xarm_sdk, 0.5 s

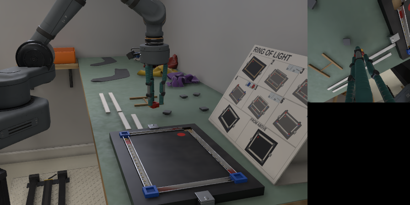R 476 -240 65, 1 -1 -100, -62 -78 0, 32. Base. Camera -425 -749 381, 83 47 -30, 50 -87 0
arm.set_servo_cartesian([476.4, -239.5, 65.0, -179.9, -0.7, -38.3])
arm.set_gripper_position(214)
base.move(0.0, 0.0, 0.0)

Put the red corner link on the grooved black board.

arm.set_servo_cartesian([429.2, -332.4, 81.8, -177.4, -2.4, -49.8])
arm.set_gripper_position(158)
